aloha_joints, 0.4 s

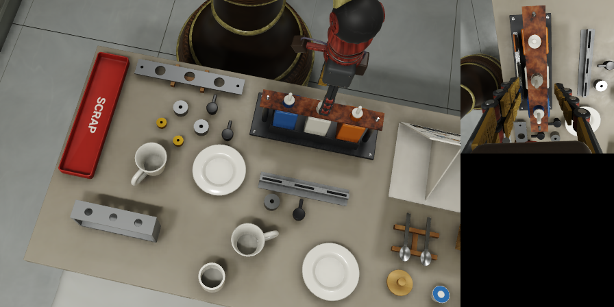R joints -49 23 23 87 0 46 -63, 430 465 197, 0 0 -100, 93 37 0, 56. Torso joints 255. Camera 965 582 1221, -29 -19 -94, -57 82 0
[-0.859, 0.409, 0.409, 1.518, 0.004, 0.803, -1.098, 0.42, 0.255]

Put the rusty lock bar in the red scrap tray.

[-0.859, 0.458, 0.444, 1.510, 0.004, 0.725, -1.098, 0.42, 0.255]
